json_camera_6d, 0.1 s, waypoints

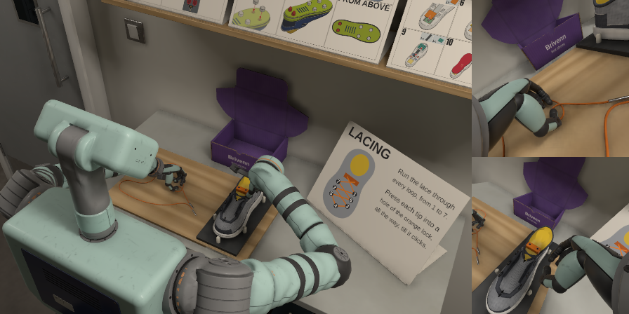R 43 108 1388, -40 66 63, 48 -44 76, 4, tips 15 28 91, 15 51 92, 6 37 63. L -191 105 1621, 26 83 49, -56 54 -63, 3, tips 15 -28 90, 15 -51 91, 6 -37 62. Base. Camera 1150, 0 -76 -65
{"right": {"position": [0.043, 0.108, 1.388], "rotation": [-0.780, -0.609, 0.143, 0.479, -0.435, 0.762], "gripper": 0.004, "thumb": [0.015, 0.028, 0.091], "index": [0.015, 0.051, 0.092], "middle": [0.006, 0.037, 0.063]}, "left": {"position": [-0.191, 0.105, 1.621], "rotation": [0.790, 0.112, -0.603, -0.557, 0.544, -0.627], "gripper": 0.003, "thumb": [0.015, -0.028, 0.090], "index": [0.015, -0.051, 0.091], "middle": [0.006, -0.037, 0.062]}, "base": [0.000, 0.000, 0.000]}

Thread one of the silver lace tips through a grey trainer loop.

{"right": {"position": [0.043, 0.108, 1.388], "rotation": [-0.780, -0.610, 0.139, 0.481, -0.442, 0.757], "gripper": 0.003, "thumb": [0.015, 0.028, 0.091], "index": [0.015, 0.051, 0.092], "middle": [0.005, 0.036, 0.063]}, "left": {"position": [-0.191, 0.105, 1.620], "rotation": [0.791, 0.107, -0.602, -0.553, 0.546, -0.629], "gripper": 0.004, "thumb": [0.014, -0.027, 0.090], "index": [0.015, -0.051, 0.091], "middle": [0.006, -0.037, 0.062]}, "base": [0.000, -0.001, 0.001]}
